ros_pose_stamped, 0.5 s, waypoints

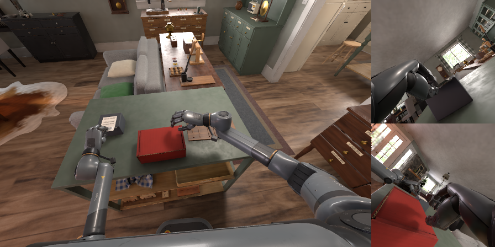R 545 8 130, 16 68 -71, 15 70 70, 27, tips 17 25 123, 25 68 124, 6 69 124, -15 69 121. L 579 384 85, 82 8 -56, -56 -5 -83, 0, tips 17 -39 123, 24 -53 124, 6 -54 125, -13 -51 121. Base. Head -4 50. Camera 127 -6 649, 64 -4 -77, -7 -100 0
right_pose: {position: {x: 0.5449, y: 0.0082, z: 0.1302}, orientation: {x: 0.101, y: 0.920, z: 0.377, w: 0.043}}
right_gripper: {position: 0.0275}
right_thumb: {thumb_x: 0.0167, thumb_y: 0.0247, thumb_z: 0.1233}
right_index: {index_x: 0.0255, index_y: 0.0685, index_z: 0.1244}
right_middle: {middle_x: 0.0056, middle_y: 0.0689, middle_z: 0.1244}
right_ring: {ring_x: -0.0145, ring_y: 0.0686, ring_z: 0.1213}
left_pose: {position: {x: 0.5792, y: 0.3835, z: 0.0851}, orientation: {x: -0.655, y: 0.594, z: -0.313, w: 0.348}}
left_gripper: {position: 0.0000}
left_thumb: {thumb_x: 0.0168, thumb_y: -0.0388, thumb_z: 0.1233}
left_index: {index_x: 0.0240, index_y: -0.0532, index_z: 0.1245}
left_middle: {middle_x: 0.0056, middle_y: -0.0535, middle_z: 0.1246}
left_ring: {ring_x: -0.0130, ring_y: -0.0515, ring_z: 0.1212}
base: {forward: 0.0000, left: 0.0000, turn_left: 0.000}
head: {pan: -0.070, tilt: 0.873}

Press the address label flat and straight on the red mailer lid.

right_pose: {position: {x: 0.5450, y: 0.0084, z: 0.1301}, orientation: {x: 0.101, y: 0.920, z: 0.377, w: 0.043}}
right_gripper: {position: 0.0276}
right_thumb: {thumb_x: 0.0168, thumb_y: 0.0247, thumb_z: 0.1233}
right_index: {index_x: 0.0255, index_y: 0.0691, index_z: 0.1244}
right_middle: {middle_x: 0.0056, middle_y: 0.0696, middle_z: 0.1244}
right_ring: {ring_x: -0.0149, ring_y: 0.0685, ring_z: 0.1213}
left_pose: {position: {x: 0.5766, y: 0.3834, z: 0.1121}, orientation: {x: -0.661, y: 0.594, z: -0.308, w: 0.340}}
left_thumb: {thumb_x: 0.0183, thumb_y: -0.0503, thumb_z: 0.1192}
left_index: {index_x: 0.0231, index_y: -0.0460, index_z: 0.1215}
left_middle: {middle_x: 0.0056, middle_y: -0.0500, middle_z: 0.1231}
left_ring: {ring_x: -0.0130, ring_y: -0.0483, ring_z: 0.1199}
